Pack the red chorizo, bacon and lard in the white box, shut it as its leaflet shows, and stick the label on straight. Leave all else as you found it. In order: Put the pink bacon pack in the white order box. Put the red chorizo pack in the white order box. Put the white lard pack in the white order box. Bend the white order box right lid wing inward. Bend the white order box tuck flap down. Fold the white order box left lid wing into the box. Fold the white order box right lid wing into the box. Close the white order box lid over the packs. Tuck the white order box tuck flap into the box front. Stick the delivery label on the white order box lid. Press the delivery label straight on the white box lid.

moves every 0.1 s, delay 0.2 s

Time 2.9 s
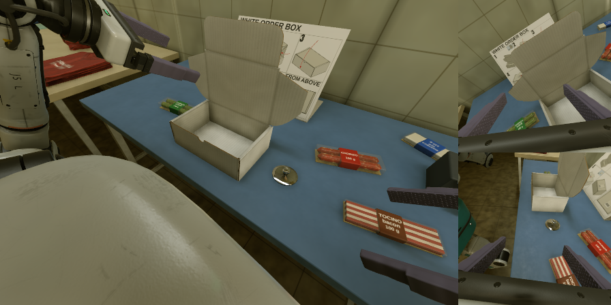C546 R556568278446565553571503570128e608572187 L472537363556550566558533426128e397569312 E544545

hold
E490502
E465505
E432510
E401515
E384518
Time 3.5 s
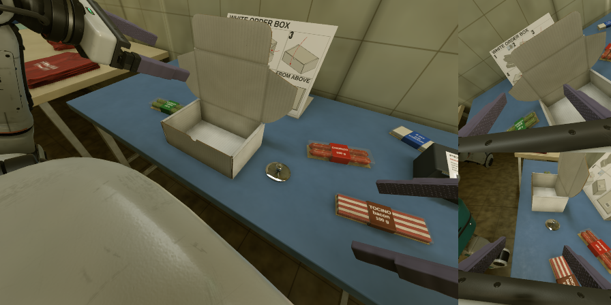C547 R549567284440565546562502579128e613571201 L455537359548550572567533433128e388569299 E537546

E384518
E403515
E436510
hold
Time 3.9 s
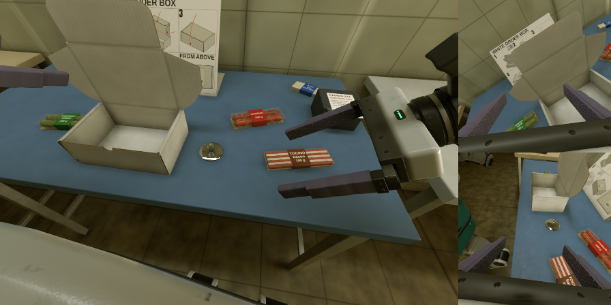C551 R518566302425565512518503598128e613570258 L399535324508550586590533472128e368567239 E509551

hold
hold
hold
hold
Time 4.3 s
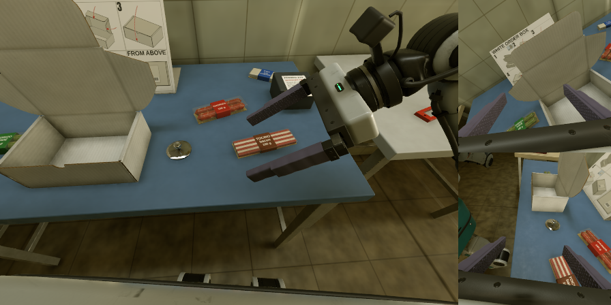C552 R509565304424565503507503600128e609569271 L389535312499550587593533483128e368567225 E503552

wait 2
R500497500 L500497500
R500492500e500492500 L500492500e500492500
R500485500e500485499 L500485500e501485499
R500480500e500479499 L500480500e501480499
R500476500e500477501 L500476500e499476501
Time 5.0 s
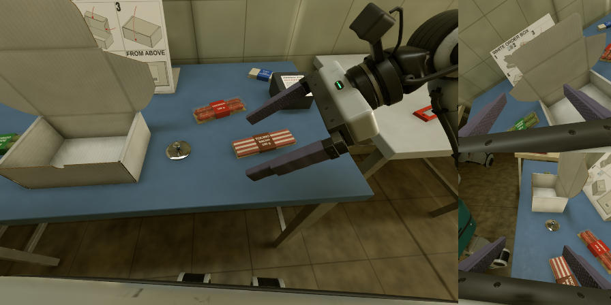C552 R509565304424565503507503600128e609568271 L389534312498550587593533483128e368565225 E503552

R500473500e500475503 L500473500e497473503
R500477500e500478502 L500477500e499477501
R500479500e500480501 L500479500e500479500
R500481500e500481499 L500481500e501481500
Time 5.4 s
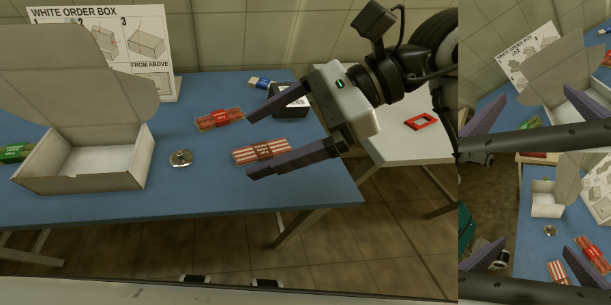C552 R509563304424565504507502600128e609567272 L389533312498550587593533483128e367564225 E503552

R500479500e500479500 L500479500e500480500
R500479500e500480500 L500480500e500480500
R500480500e500480500 L500481500e500481500
R500481500e500481500 L500481500e500481500
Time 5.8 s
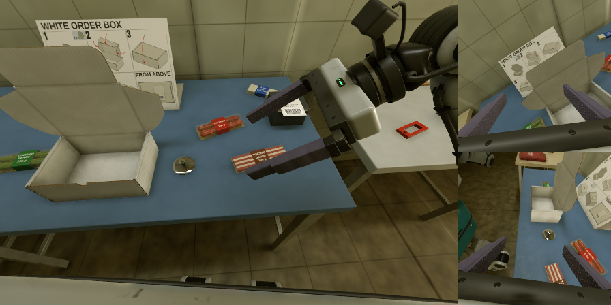C552 R509564304424565503507503600128e609567272 L389533312498550587593533483128e367564225 E503552

R500482500e500482499 L500482500e501482499
R500481500e500480499 L500480500e500480500
R500481500e501480499 L500481500e501481500
R500485500e501482497 L500485500e502485498
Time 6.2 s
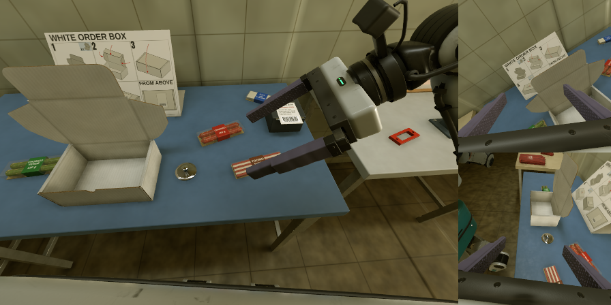C552 R509564304424565503507503600128e609568272 L389533312498550587593533483128e367564225 E503552

R500492500e501489497 L500491500e503491497
R500497500 L500497500
hold
hold
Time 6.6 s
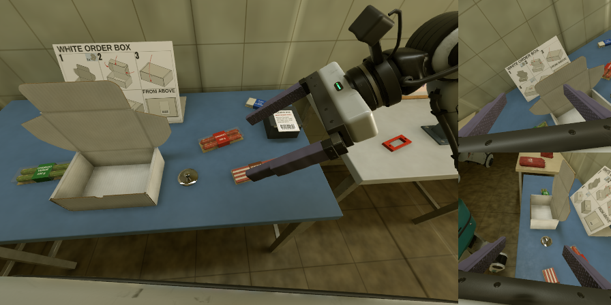C552 R509566304424565503507502600128e609570271 L389535312499550587593533483128e368567224 E503552

hold
hold
B501500503
B505500514
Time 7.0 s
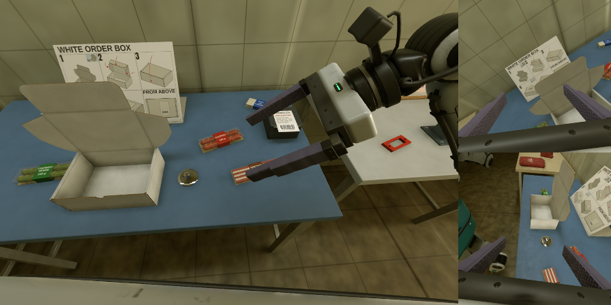C552 R509566304424565503507503600128e609570271 L389535312498550587593533483128e368567225 E503552

B511500530
L499500500 B516501545
R499500501 B521501557
R498500500 B523501565
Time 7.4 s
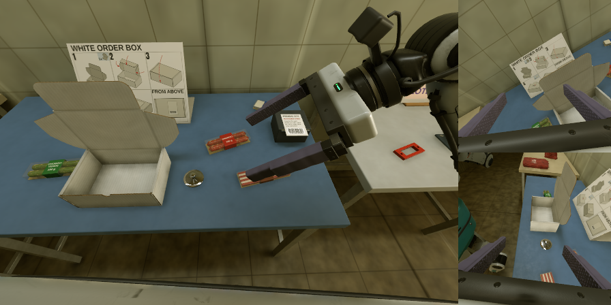C552 R509566304424565504507502600128e609570271 L389535312498550587593533483128e368567224 E503552

L499501500 B524501568
B523502565
B521502559
B517501549
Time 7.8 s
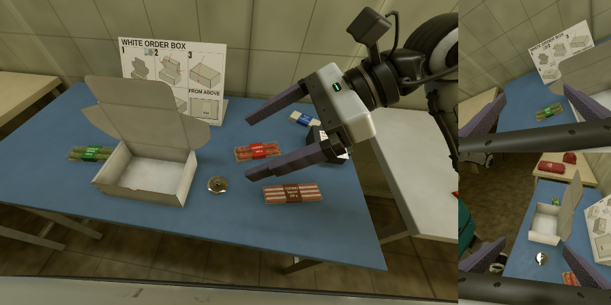C552 R509566304424565503507503600128e610570267 L389535312499550587593533483128e369567226 E503552

L501499500 B513500535
B507500519
R502500500
L501500500
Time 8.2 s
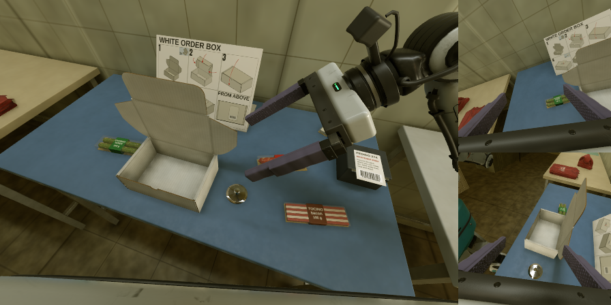C552 R509566304424565503507503600128e609569271 L389535312499550587593533483128e368567224 E503552

hold
R500500500
hold
hold
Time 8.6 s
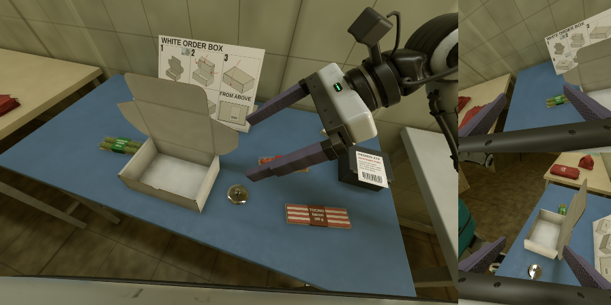C552 R509566304424565503507503600128e609570271 L389535312498550587593533483128e368567224 E503552

R498489494501499500500 L512508501499506498497
R495476488502498500496 L525518501498513496492
R491462481504496500500 L539528501497520494500
R489452475505495501493 L551535501496525492486
R488446473505495501500 L557538499494528492500
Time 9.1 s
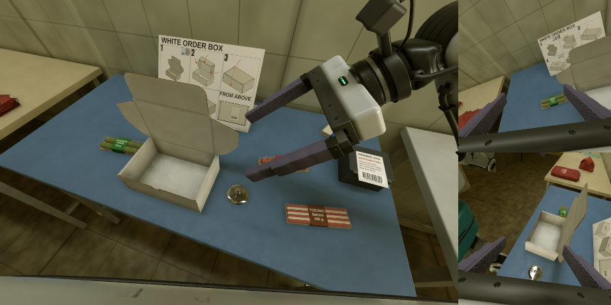C552 R508559301424565503505500600128e607564275 L397540313512551585591529470128e371573223 E503552

R487443474505495500490 L560538497493529493481
R486441477506496500500 L561537496493528495500
R486440481506496501495 L560536495492526496479e496494504
R486440486506497501500 L560534493492525498500
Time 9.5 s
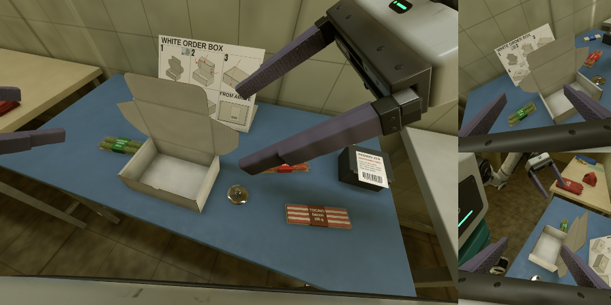C552 R502531288424565504497491600118e600546287 L426559312553556563569514429109e375579223 E503552

R484440493506499501494 L559532492492524500496
R483442509506503501500 L554527492494521501500
R484448527506507500496 L548522493495518501500
R487466547504510500500 L540517494496514502500
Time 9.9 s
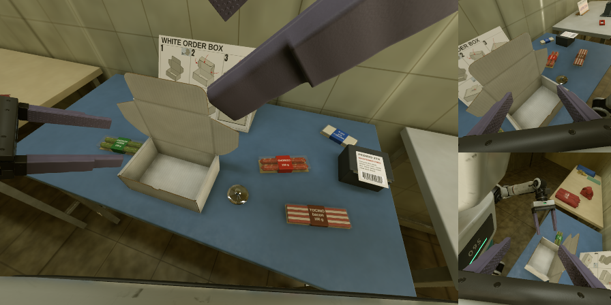C552 R496508285424564508495482598107e589522292 L448571309570561537544505410100e369569230 E503552

R491485561503513501497 L531514495497510502496e495478528
R496500565502514501500 L531513495498509502500e507505531
R498508563501514500500 L534512495499509502497e518523537
R500515564500514500500 L543515494499511503500
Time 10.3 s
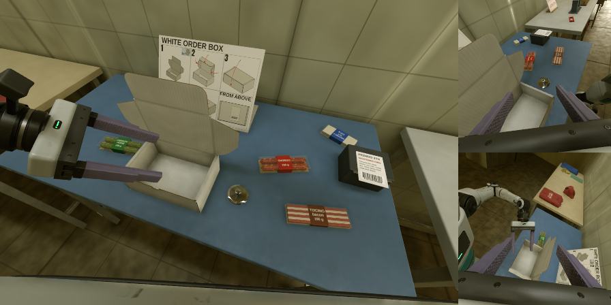C552 R491495306427564523511477597100e584513292 L465579306574564519525500403096e367561243 E503552

R501521566499514501496 L552519492498512505497
R503525567499514501500 L558520492498512505500
R504527565499514501500e492515506 L560521491499511505500
R504528563499513501500 L560522491500509505500
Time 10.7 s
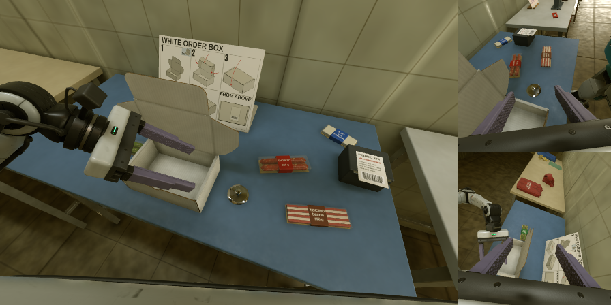C552 R490502333433565536529479593096e581516294 L486586303572569504508498400090e384575266 E503552

R505531562499513501497 L560522492500506504497
R508534560499512501500 L559522493501505504500
R510537558499511501500 L559522493501504504500
R513540555498510501500 L560522493501503503500
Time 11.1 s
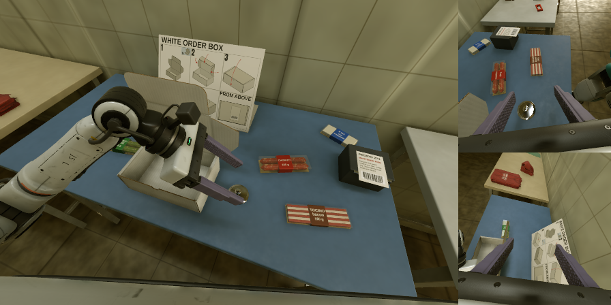C552 R492514360440565546547482587093e577521296 L512596299567574494494497400087e408582282 E503552

R516544550498509501496 L560522493501502503500
R520549543498507501500 L557521494501501503500e554506505
R523554535498504501500 L553520495502499502500
R528556524498501501500 L543517496501499502500
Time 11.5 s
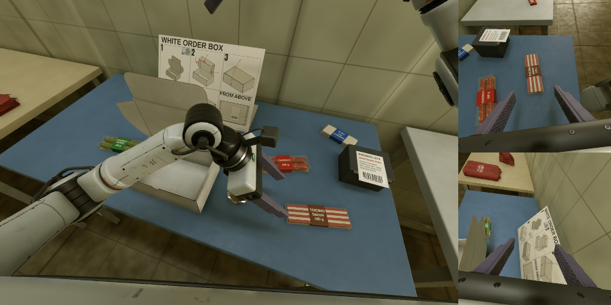C552 R499534384446567551559486580089e573528298 L542607295561578492489499401087e433585288 E503552

R531557512497498501500 L531512498501499501500
R533556499497495500500 L517507500
R533554488497493500497 L506503500
R533550478497490500500
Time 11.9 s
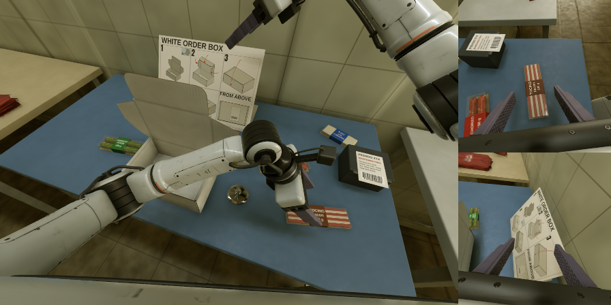C552 R510555391444568548558490581089e581541296 L556612293560580493489500401087e446585288 E503552

R534548472496488500500e528533482
R534546466496487500500
R533543462497486500500
R532540459497486499500
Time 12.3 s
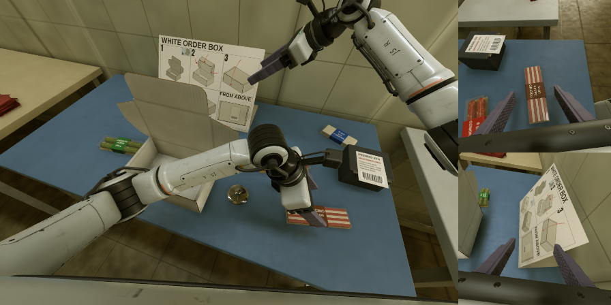C552 R525577380438570536545494589086e594555288 L556612293560580494490500401087e446585288 E503552

R532539456497485499500
R532537454497485499500
R532536454497485499500
R530535454497485499500
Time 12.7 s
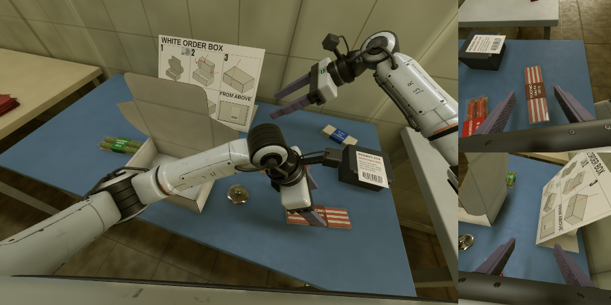C552 R541597359432572518522497598086e606564276 L556612293560580494490500401087e446585287 E503552

R529533456498485499500
R524526465498488499500
R516518475498492499500
R508510486499495499500
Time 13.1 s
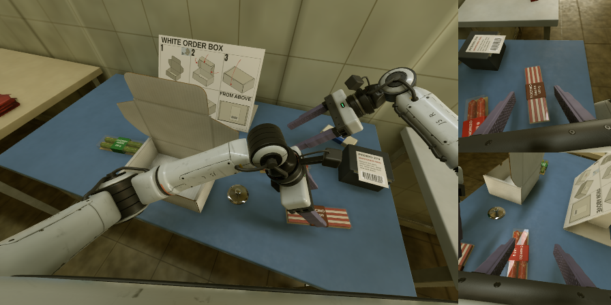C552 R553609342431573503503499600086e614568266 L556612294560580494490500401087e446585287 E503552

R503503495
R501501500499500500500
hold
hold
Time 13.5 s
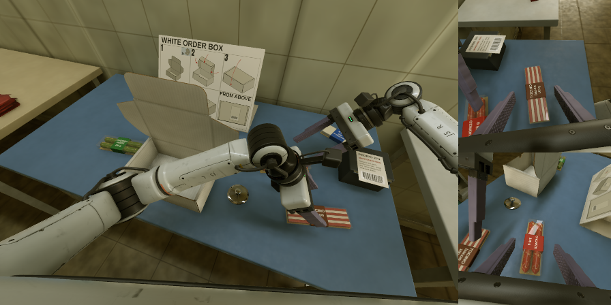C552 R556613337432573499497499600086e615568265 L556612294560580494490500401087e446585287 E503552

L504510500
L509522499
L514531499500499500500
L516534499500499500493
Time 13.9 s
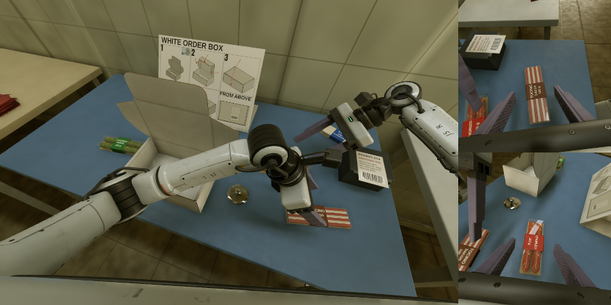C552 R556613338432573498498500600086e615568265 L557615293560580494490500401087e447586286 E503552

L514530499500499500500
L511522499
L506512500
hold
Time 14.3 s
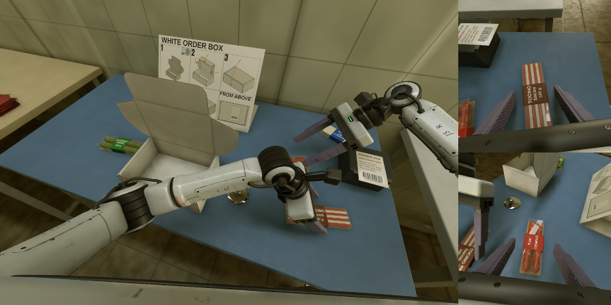C552 R556613338432573498498500600086e615568265 L564629293560580494491500400081e451589283 E503552

L500501500500500500460
L500500500500500500460
L500500499500500500460
L500500500500500500490
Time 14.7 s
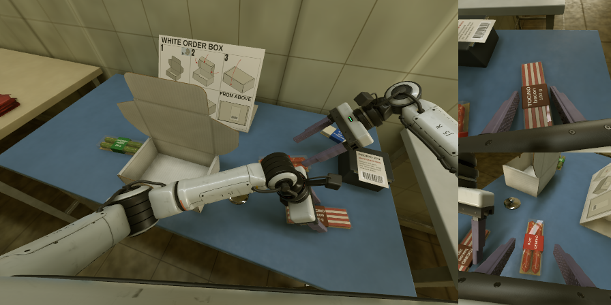C552 R556613338432573498498500600086e615568265 L565630293560580494491500400057e452590282 E503552

L499500500500500500490
L500500500500500500490
L500500500
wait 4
L499488500
L495476501
L481469502501503501500e489491510
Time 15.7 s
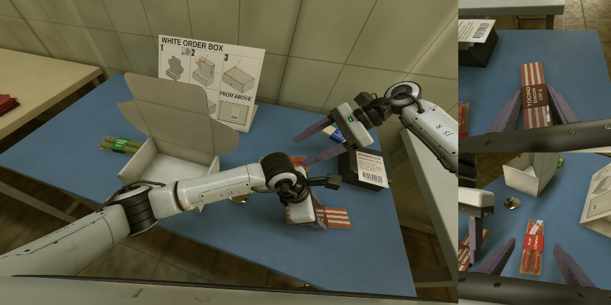C552 R556613338432573498498500600086e615568265 L564630293560580494491500400057e451589283 E503552

L464471503501507503500e477490512
L449478506501511503500e464490512
L440487508501513503500e455491509
L437489509501513503500e452490505
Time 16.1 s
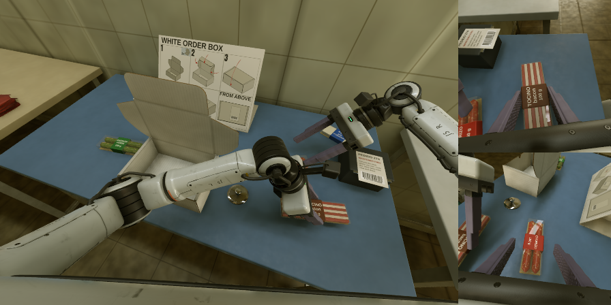C552 R556613338432573498498500600086e615568265 L553618294558581492484501401057e441585288 E503552

L437488509501512502500
L438485510501511500500
L439484511500510499500
L439484513499507499500
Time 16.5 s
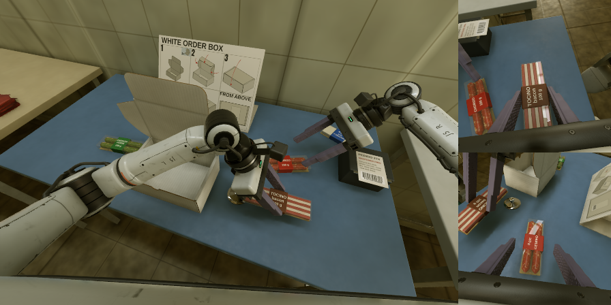C552 R556613338432573498498500600086e615568265 L526613298553583484467503406057e420581288 E503552

L440485516499504498500
L440489519499502498500
L440494520499500498500
L440498522498498499500
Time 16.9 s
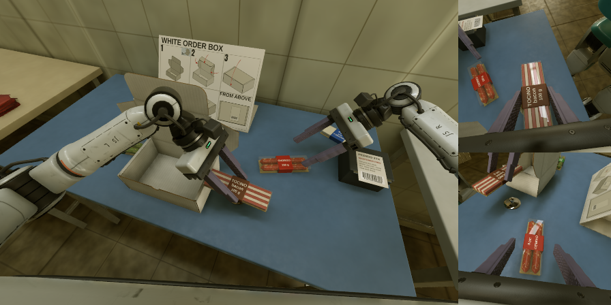C552 R556613338432573498498500600086e615568265 L500606304554581479459504409057e400575282 E503552

L440501523498496500500
L443503523498495500500
L448504521498495501500
L460504516499496501500
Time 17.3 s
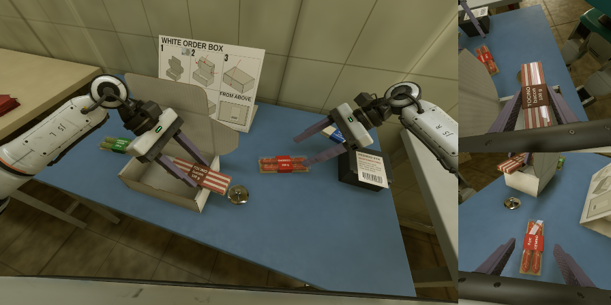C552 R556613338432573498498500600086e615568265 L474605314556580479462502407057e386570273 E503552

L472503511499497501500
L486501506
hold
hold
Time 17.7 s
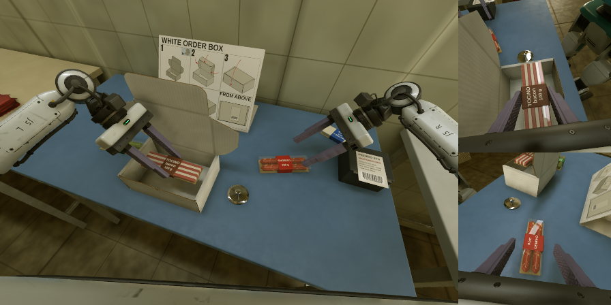C552 R556613338432573498498500600086e615568265 L458607320557580480468500405057e382567270 E503552

hold
L500509500
L500519500
L500528500
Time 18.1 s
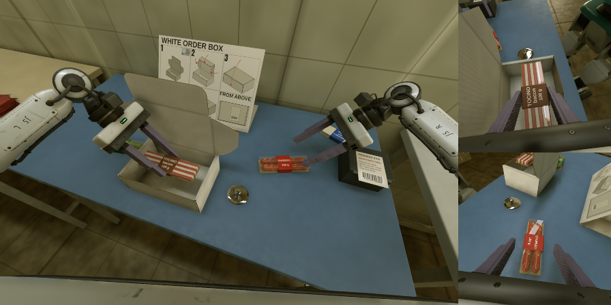C552 R556613338432573498498500600086e615568265 L458607321557580480468500405057e382567270 E503552

L500532500
L500534500
L500532500
L500526500
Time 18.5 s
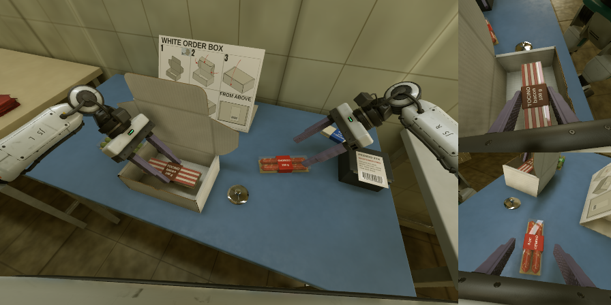C552 R556613338432573498498500600086e615568265 L458619321557580480467499405057e383572268 E503552

L500518500501500500518
L499509500
hold
hold
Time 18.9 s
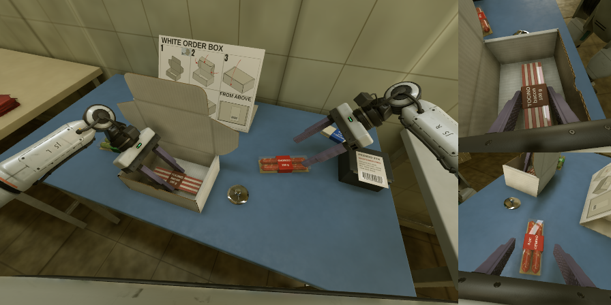C552 R556613338432573498498500600086e615568265 L458630321557580480467500406057e384574267 E503552

hold
hold
R495509500
R489520500
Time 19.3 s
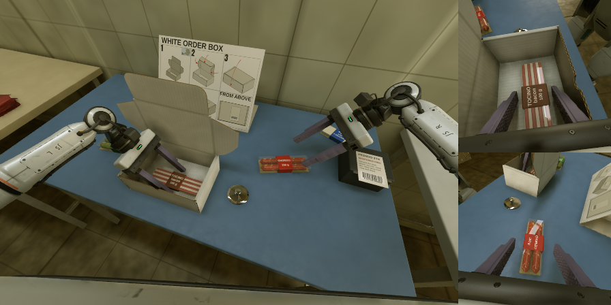C552 R556613338432573498498500600086e615568265 L458630321557580481467500405075e384574267 E503552

R484530500
R481533500500500500494
R483529500
R487521500
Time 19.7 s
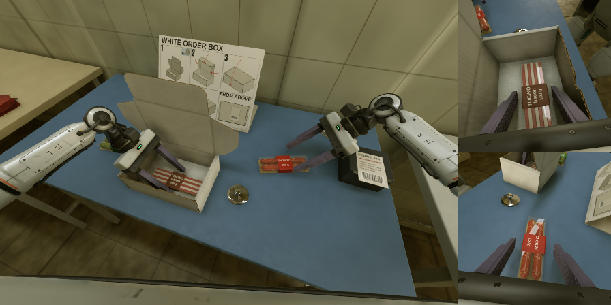C552 R549625337432573498497501600086e611573265 L458630321557580481467500405075e384574267 E503552

R494511500
R499503500
R500500500501500500460
R500500500500500500460
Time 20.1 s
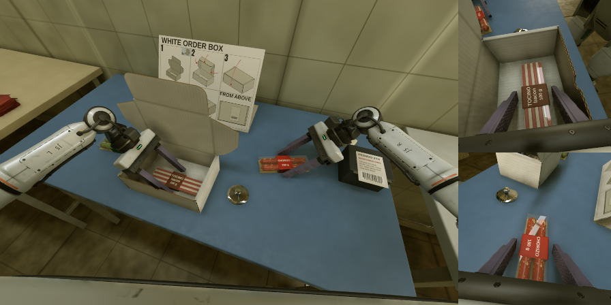C552 R546631337432573498498500600080e609576266 L458630321557580481467500405075e384574267 E503552

R500500500500500500460
R500500500500500500490
R500500500500500500490
R500500500500500500490
hold
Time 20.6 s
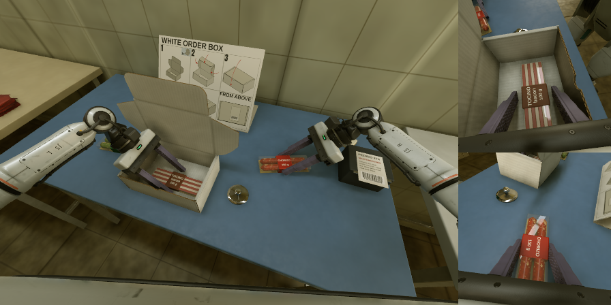C552 R546631337432573498497500600058e609576266 L458630321557580481467500405075e384574267 E503552

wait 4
L496488502
L492475503e497494502
L491459503
L492447502499500500500
L485444502496497501500
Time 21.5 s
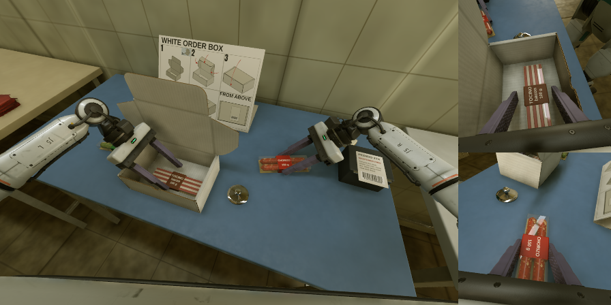C552 R546631337432573498497500600058e609576266 L455619322557580481467501405075e383571268 E503552

L475450502491493502500
L464463504485486503500
L457475506481479504503
L462479508481475504500
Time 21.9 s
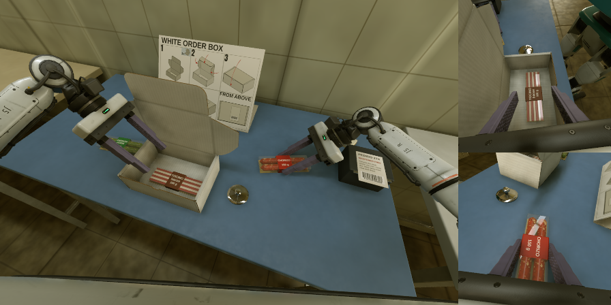C552 R546631337432573498497500600058e609576266 L444598323557579478479488403075e379562270 E503552

L472476511483474504500
L481473513484473503500
L487471514485472502500
L493469514486471502500
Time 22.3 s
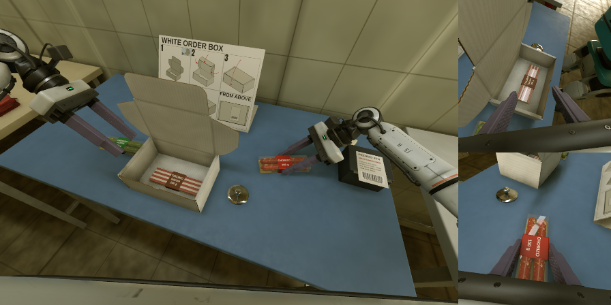C552 R546631337432573498497500600058e609576266 L431587328561576480519461410078e377556270 E503552

L497467515487471501500
L500466516488470500500
L502465517488470499500
L505464517488470498500
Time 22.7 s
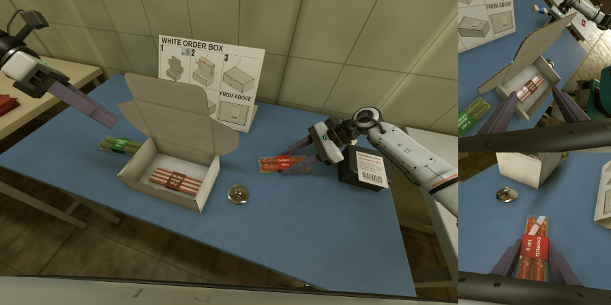C552 R546631337432573498497500600058e609576266 L429573334566575493555446436078e375551270 E503552

L507465517489470498500
L508465517490471497500
R501498500 L509464517490471496500
R502488500 L510465517491471495500
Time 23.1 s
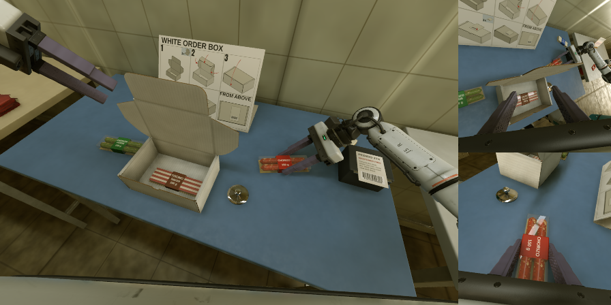C552 R546631337432573498497500600058e609576266 L432557342567573511573436476078e374546270 E503552

R501476499500499500500 L511465516492472495500
R490468489500495499500 L510465516491472494500
R477466478499490499500 L511465516491472493500
R464473470499488499500 L511465515491473491500
